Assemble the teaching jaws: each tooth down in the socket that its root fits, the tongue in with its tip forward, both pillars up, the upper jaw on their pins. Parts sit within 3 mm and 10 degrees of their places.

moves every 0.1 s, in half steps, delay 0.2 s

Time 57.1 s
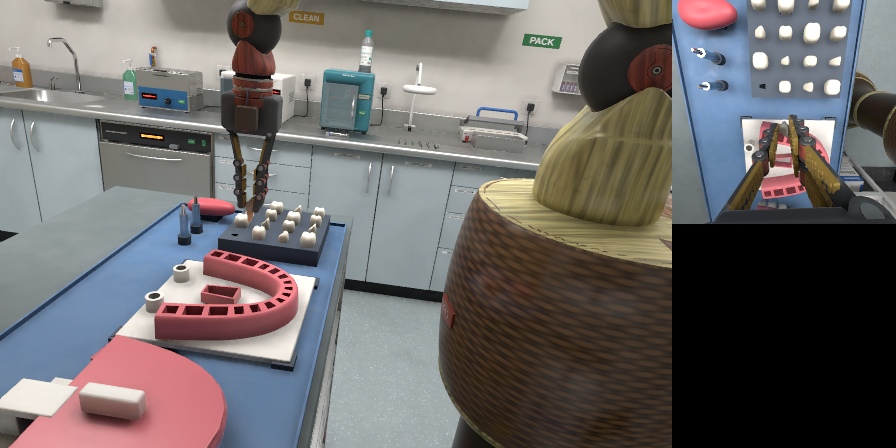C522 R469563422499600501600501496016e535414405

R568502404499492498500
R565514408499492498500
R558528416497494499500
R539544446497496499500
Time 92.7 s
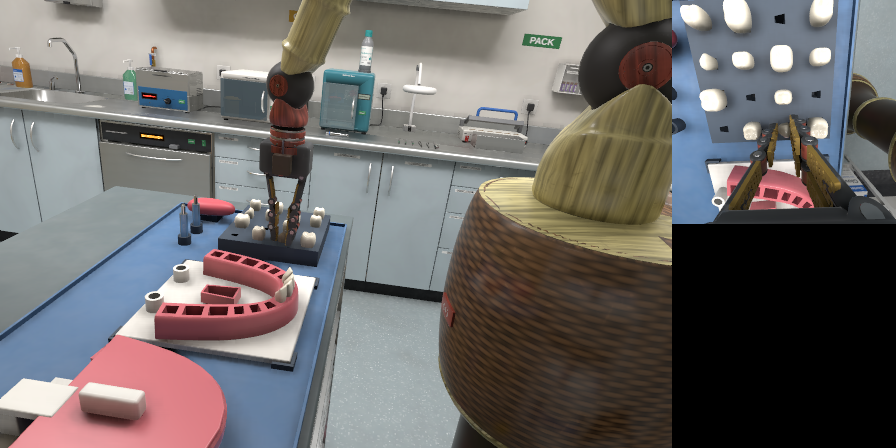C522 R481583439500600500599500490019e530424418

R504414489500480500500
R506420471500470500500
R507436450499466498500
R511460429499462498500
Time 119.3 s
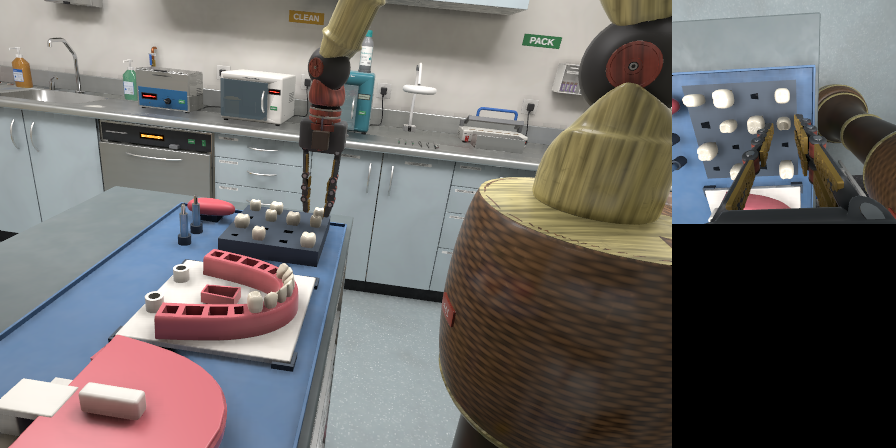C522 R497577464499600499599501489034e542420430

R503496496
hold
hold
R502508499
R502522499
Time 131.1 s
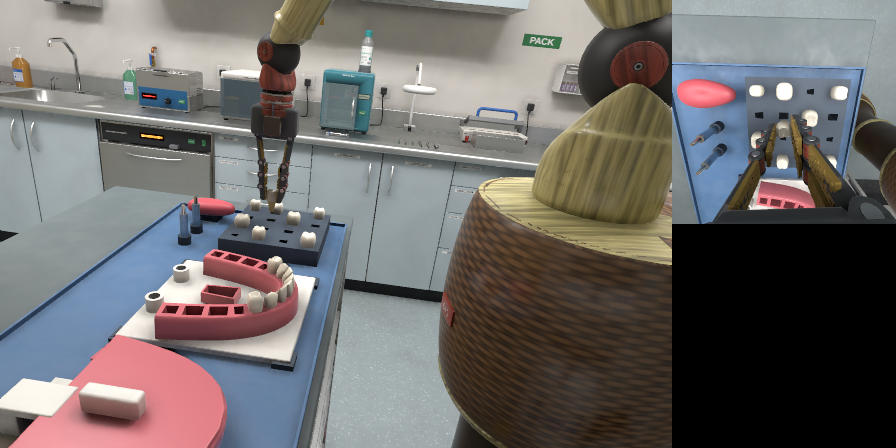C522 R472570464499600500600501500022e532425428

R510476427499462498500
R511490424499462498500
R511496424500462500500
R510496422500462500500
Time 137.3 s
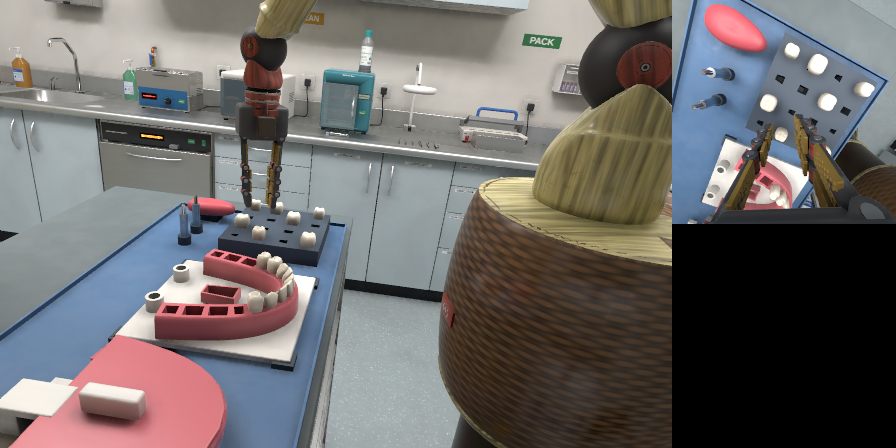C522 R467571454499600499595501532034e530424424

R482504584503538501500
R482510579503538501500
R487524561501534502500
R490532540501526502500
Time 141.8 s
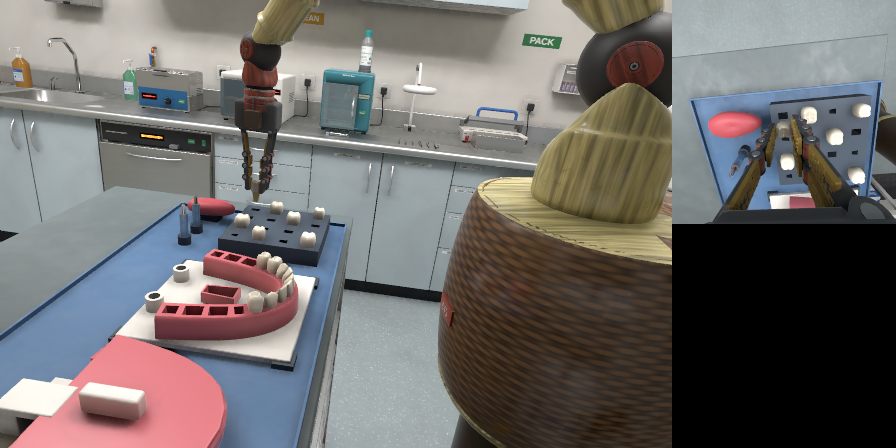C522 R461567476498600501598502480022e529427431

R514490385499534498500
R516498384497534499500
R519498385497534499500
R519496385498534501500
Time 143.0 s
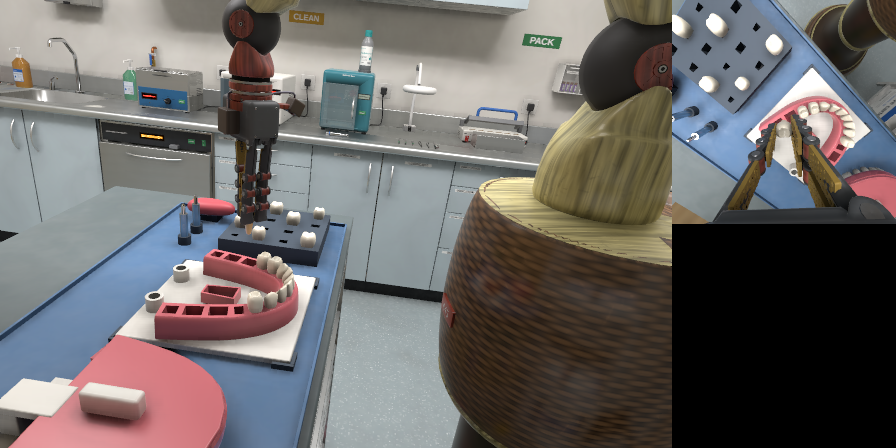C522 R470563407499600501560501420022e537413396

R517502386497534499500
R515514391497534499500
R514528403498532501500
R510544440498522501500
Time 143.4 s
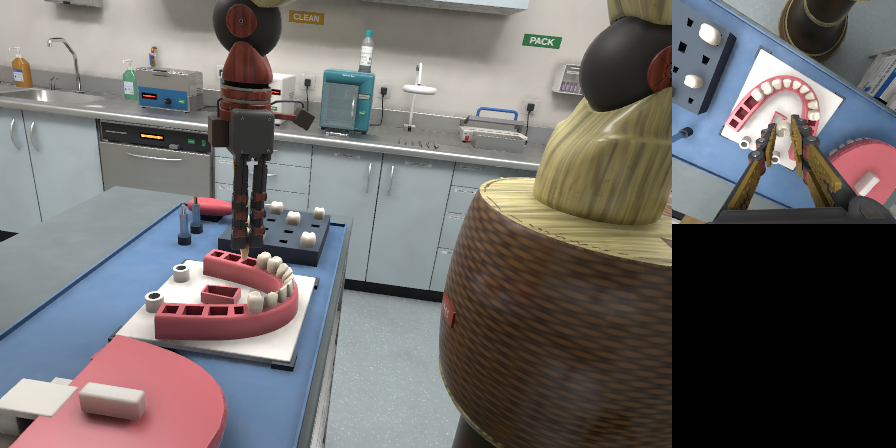C522 R473564383499600501539501408022e537412384

R505550478
R503534501496502500500
R502512504
hold
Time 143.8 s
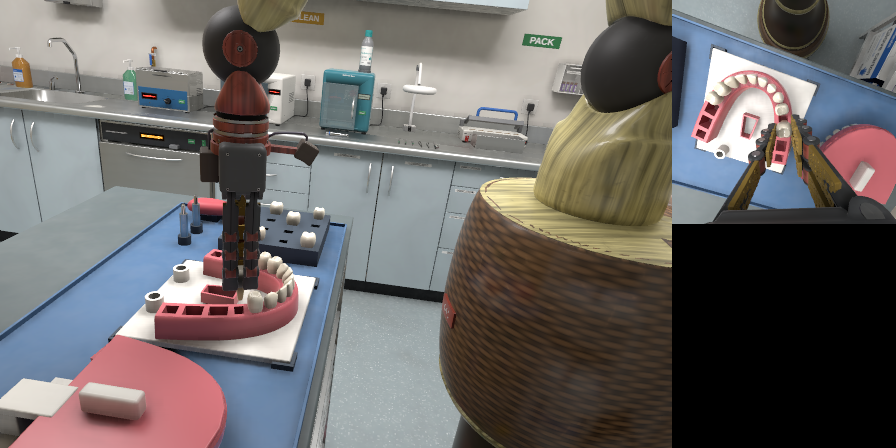C522 R474572372499600501527501404022e533416380

hold
hold
hold
R500498504
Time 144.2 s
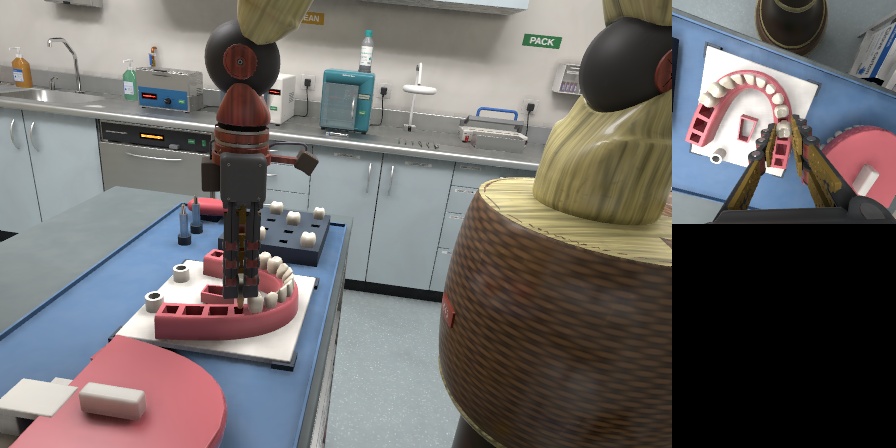C522 R474574372499600500527500404022e532417380

R501498506
hold
R502498504
hold
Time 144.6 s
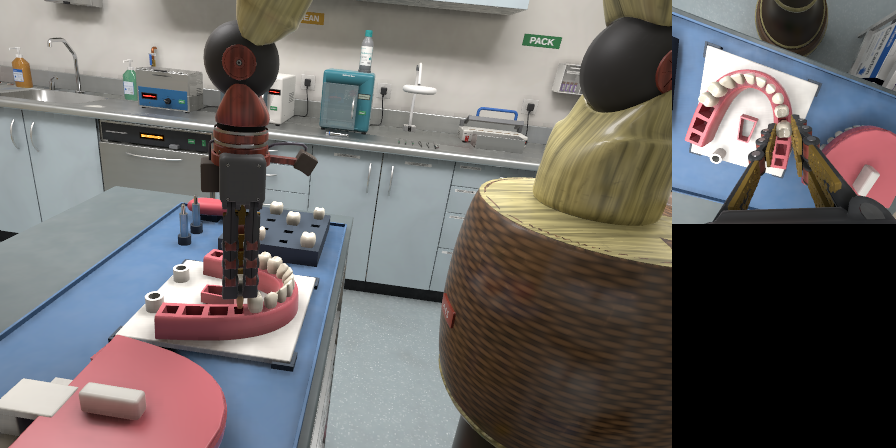C522 R474574373499600500527500404022e532418380

hold
R501502502
R501508502
R501518502
R501524502
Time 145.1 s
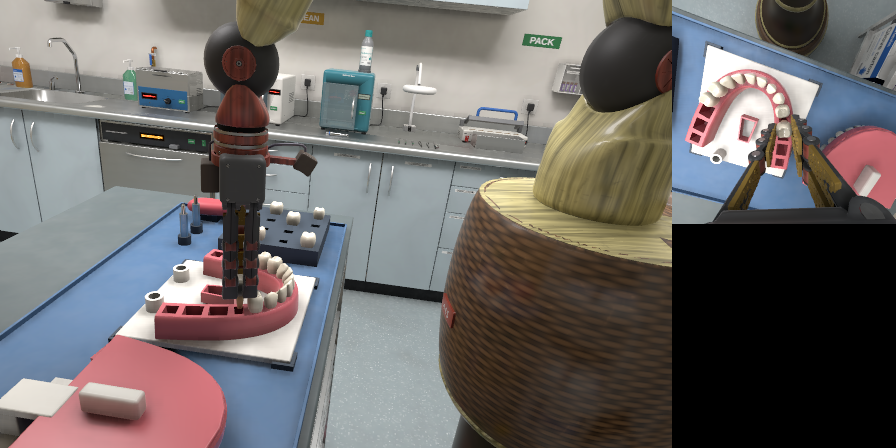C522 R474575373499600500527500404022e531418380

R504526503
R504522503500500500511
R504514503
R503506501
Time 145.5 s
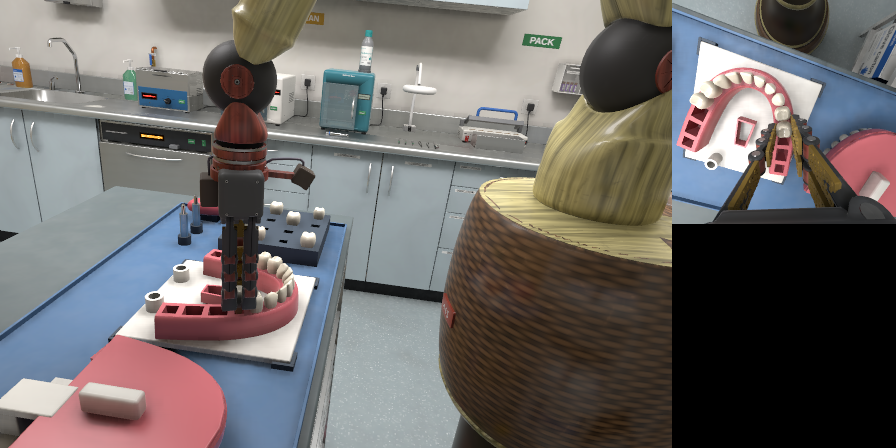C522 R474579373500600500527500404022e529421380

R503502501
hold
hold
hold
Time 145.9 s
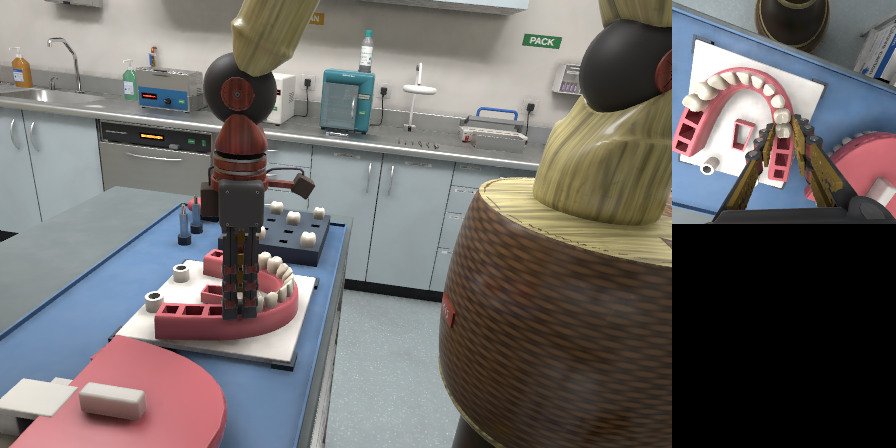C522 R474582373500600500527500404034e527423380

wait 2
R501472502
R501448506500498500500
R499440527501486502500
R502452552500472500500
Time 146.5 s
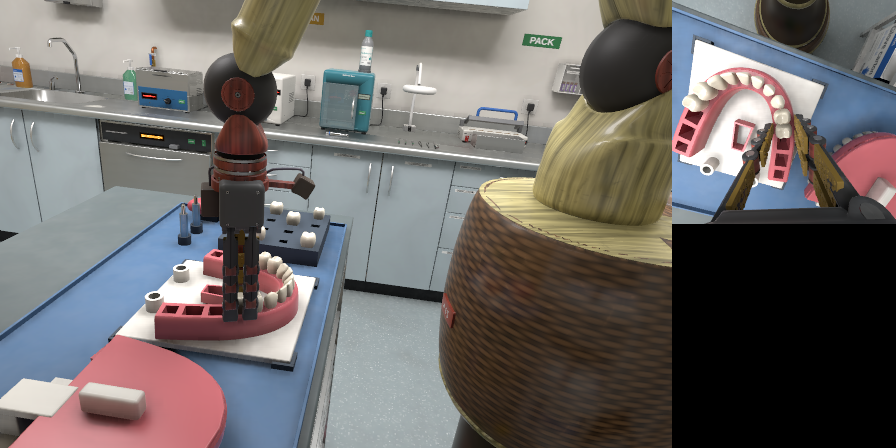C522 R474581373500600500527500404033e528422380

R496468571500462500500
R494482580499460498500
R494494582500460500500
R494496582502462499500
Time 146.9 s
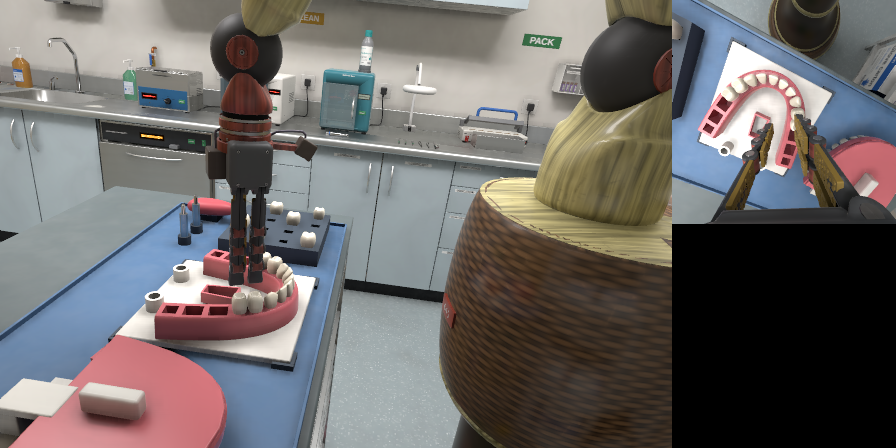C522 R473571384499600500546500411034e533416387

R496496581502462499500
R496496581503462501500
R497498583501460502500
R497498583501460502500
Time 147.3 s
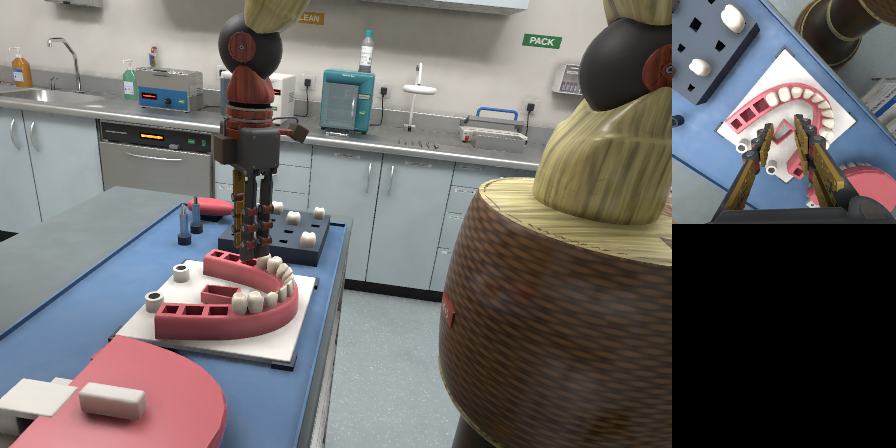C522 R472570400500600499568500427034e533416396

R495496584502462499500
R494496582503462501500
R494498580503460501500
R498502580502460499500
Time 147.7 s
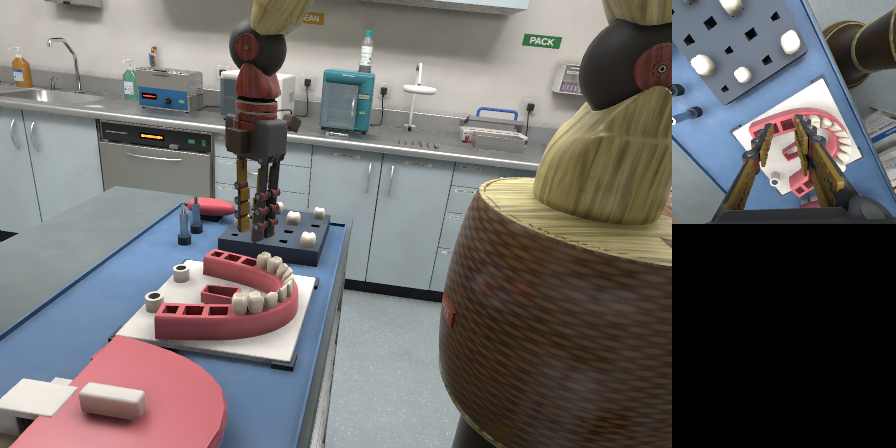C522 R471570417500600499586500448034e532418405

R495504580502462499500
R496510577501462502500
R497524559501466502500
R501532539503474501500
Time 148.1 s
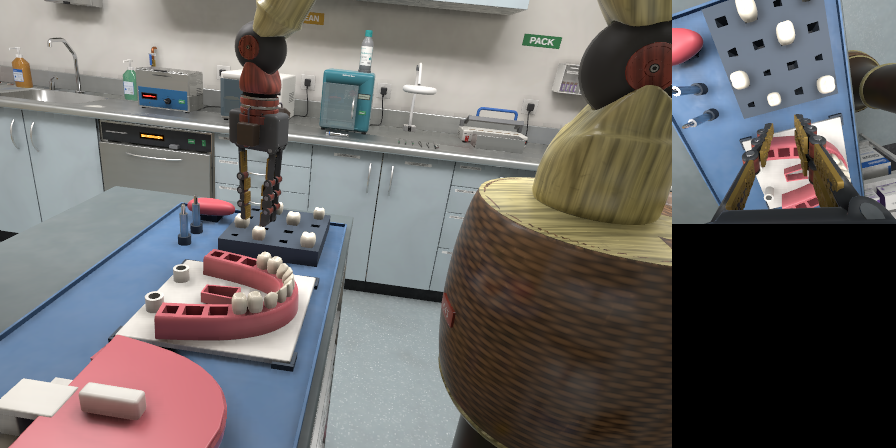C522 R470571432500600499596500471034e531420411

R500524518503486501500
R502508504
hold
hold
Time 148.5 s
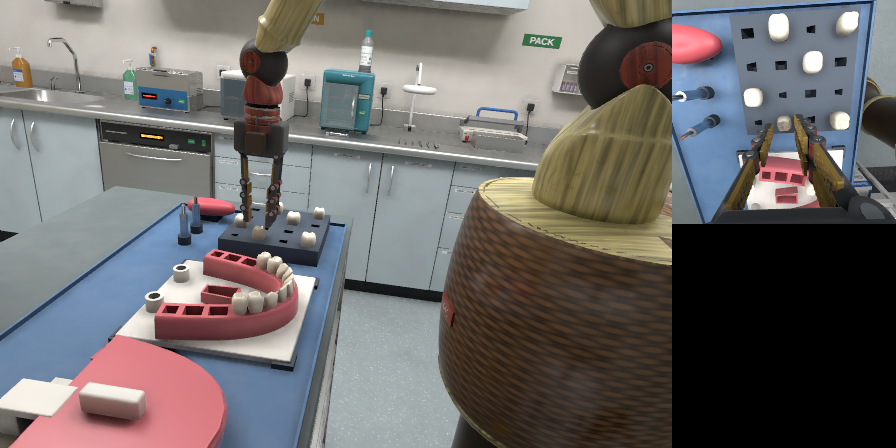C522 R469577442499600500599501490034e528425417

hold
hold
R501496497
hold
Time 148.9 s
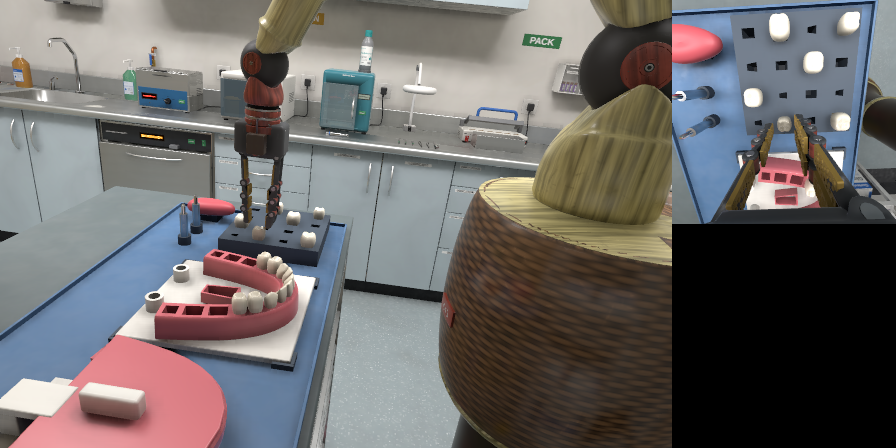C522 R469577441499600500599501489034e529424417

R503496496
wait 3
R503508496
R502522495
R503530496
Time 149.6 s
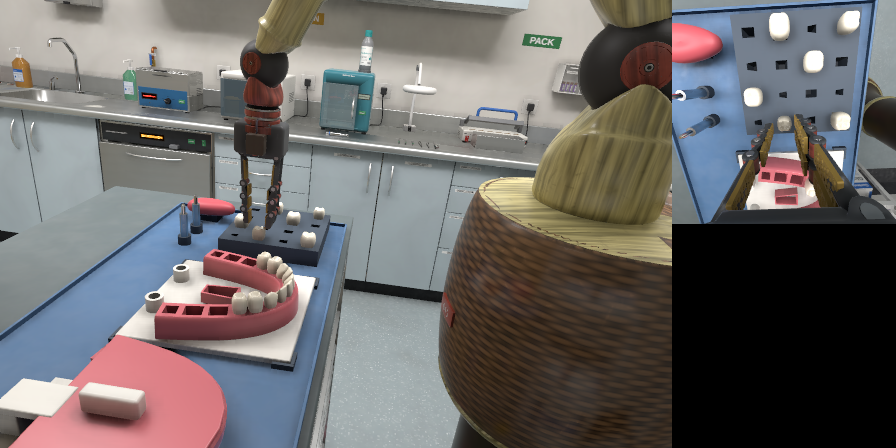C522 R469577441499600500599501489034e529424417

R502528499500500500467
R502520499
R504510498
R504502498
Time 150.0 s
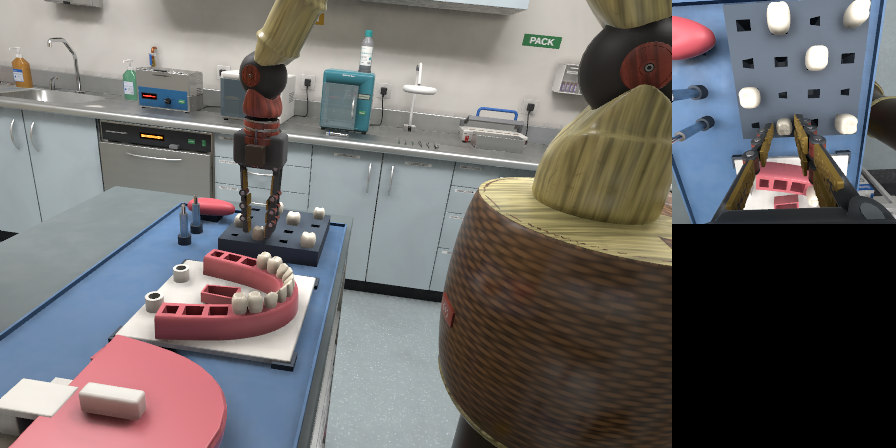C522 R469582441500600500599500489034e526428418

hold
hold
hold
hold
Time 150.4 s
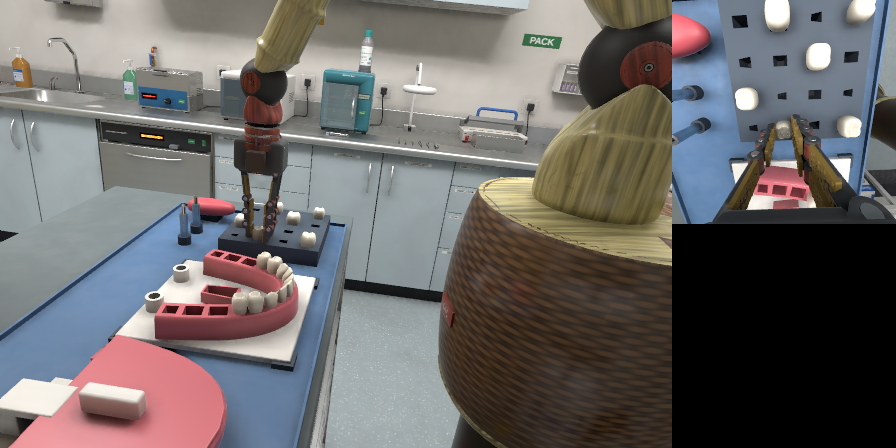C522 R469584441499600500599501489024e525429418

hold
R501472497
R501446497500502500500
R498424492500514500500
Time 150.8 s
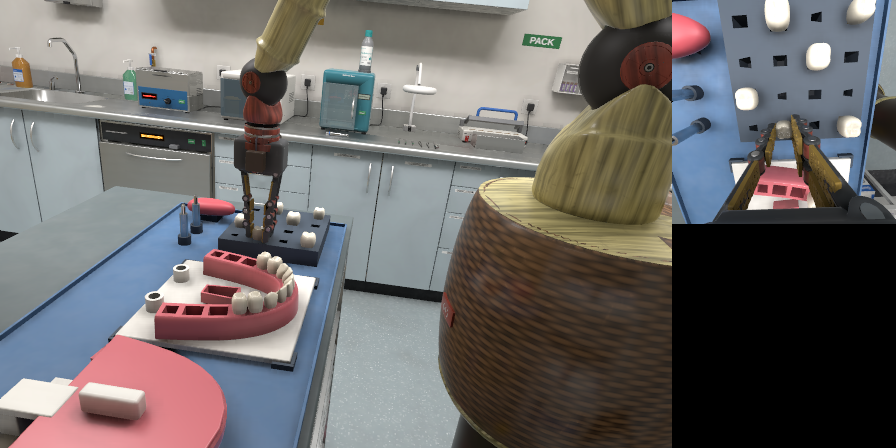C522 R469584441500600500599500489023e526428418

R500424482500528500500
R494434463500538500500
R487448444499540498500
R482468429499540498500
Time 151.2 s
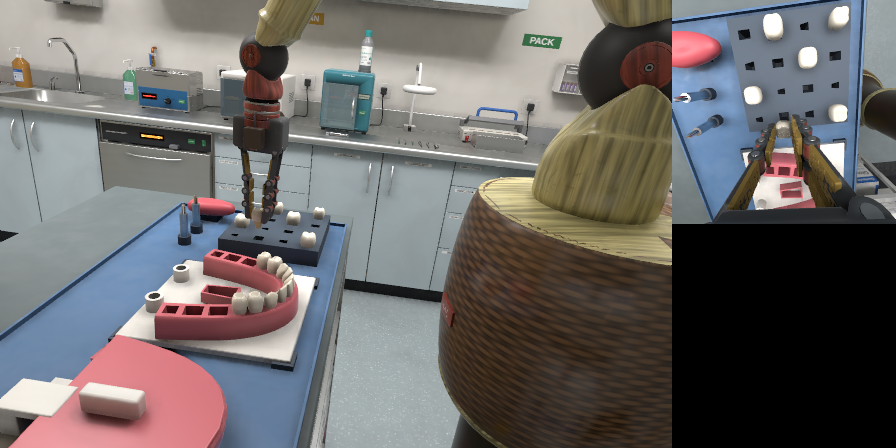C522 R469570438499600500597501476023e532419413

R482484424500538500500
R483496422500538500500
R483496422498538501500
R483496422498540501500
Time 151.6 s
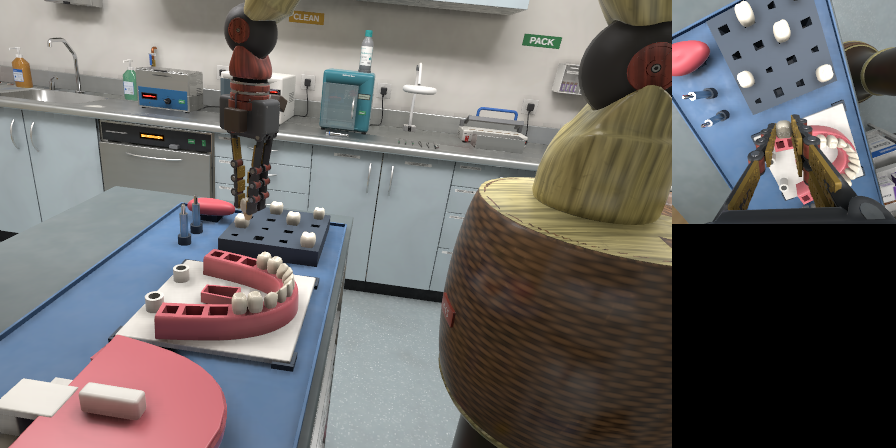C522 R465565424499600501587501451023e532417405

R484496424498540501500
R484496424498540501500
R481498423498538501500
R481498423498538501500
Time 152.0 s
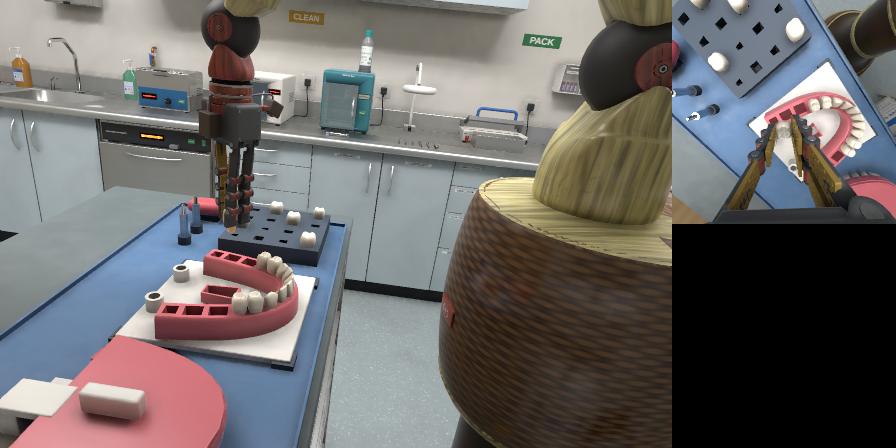C522 R461565408499600501570501428023e530417397

R482498424498540501500
R482496424498540501500
R482496424498540501500
R482498424498538501500
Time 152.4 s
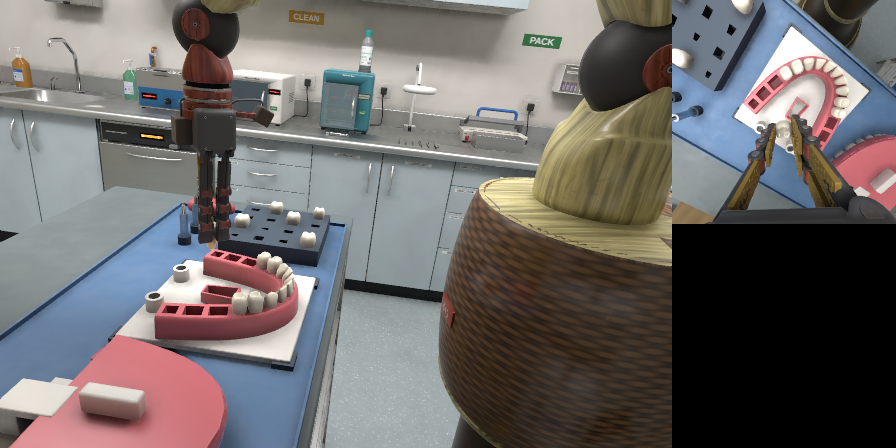C522 R457565392499600501547501412023e528418389

R483502426498538501500
R485514430498540501500
R487528440498538501500
R492542464498526501500
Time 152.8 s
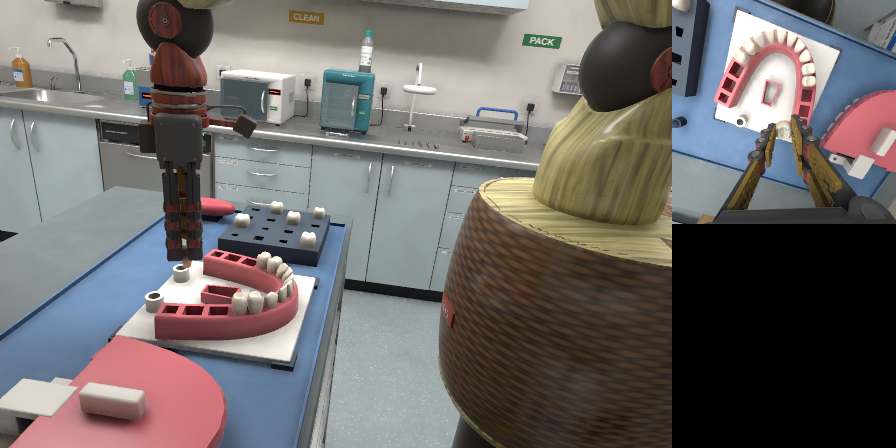C522 R453566376499600501521501402023e525421381

R499546487498512501500
R503532501
hold
hold
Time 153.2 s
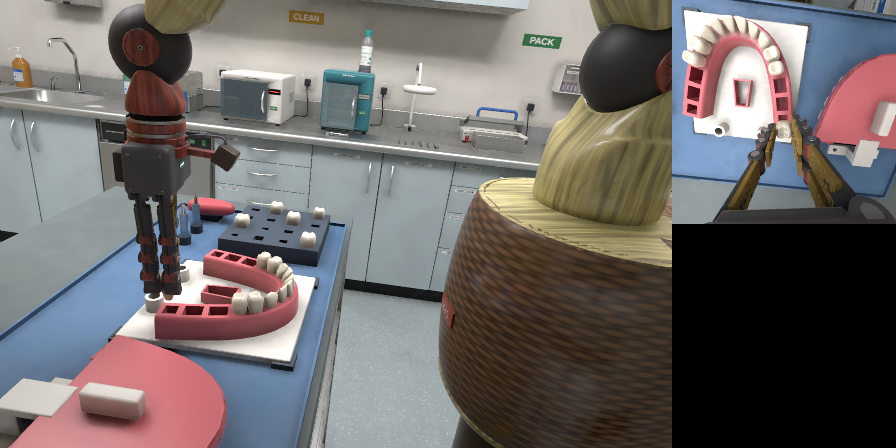C522 R451575369500600500505500400023e520427379

hold
hold
hold
R500498504
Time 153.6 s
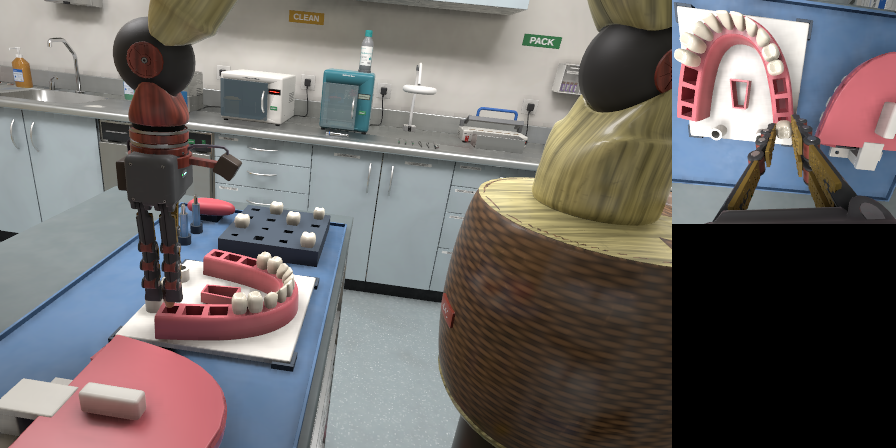C522 R451575370499600500505500400023e520427379

R501496506
hold
hold
hold
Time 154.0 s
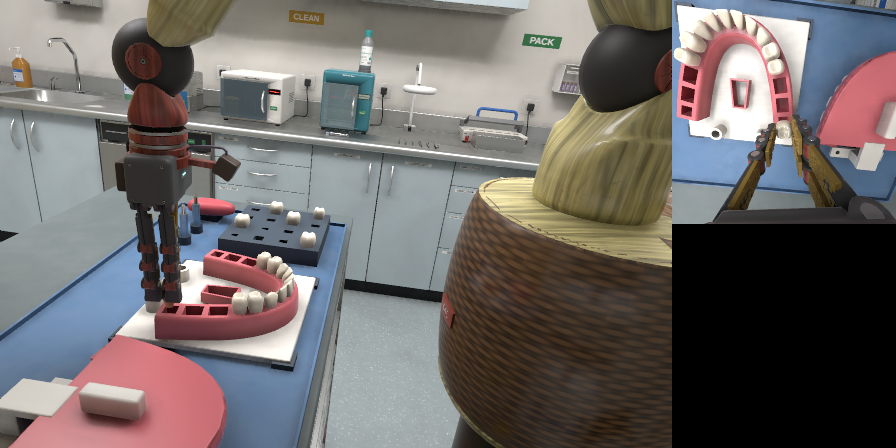C522 R451575370499600500506500400023e520427379

R503502501
R504508500
R505514502
R504518503
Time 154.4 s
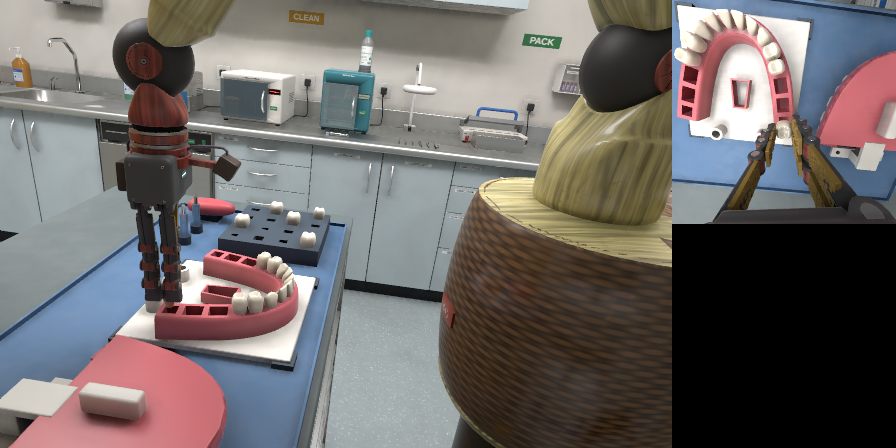C522 R451576370499600500506500400023e519427379

R501518502
R501518502500500500511
R503510501
R504506503
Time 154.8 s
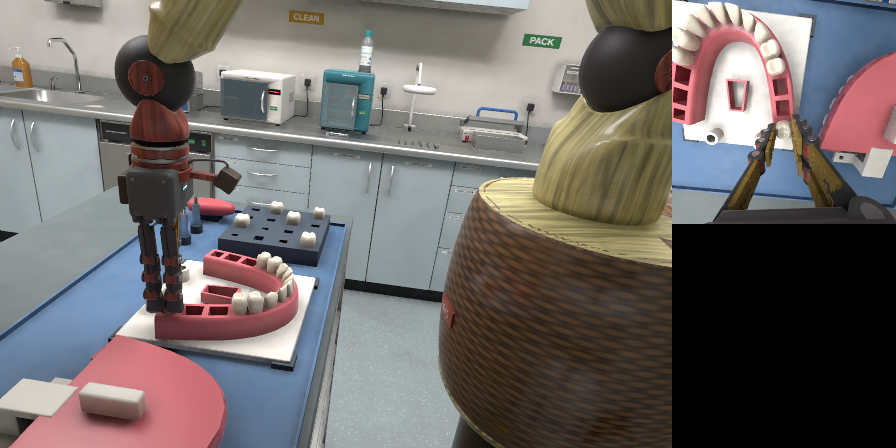C522 R451580370499600500506500400023e517430378

hold
hold
hold
hold
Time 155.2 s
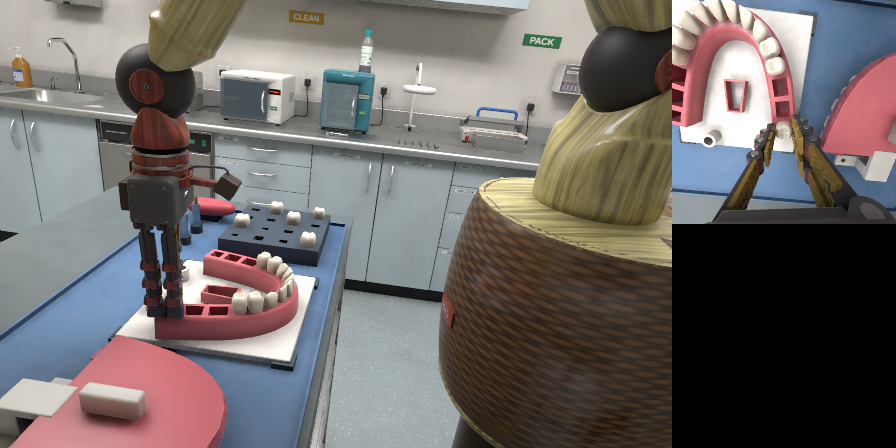C522 R451582370499600500506500400032e517431378

hold
hold
R503496501
hold
R503496501
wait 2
R504470503
R505444506500496500500
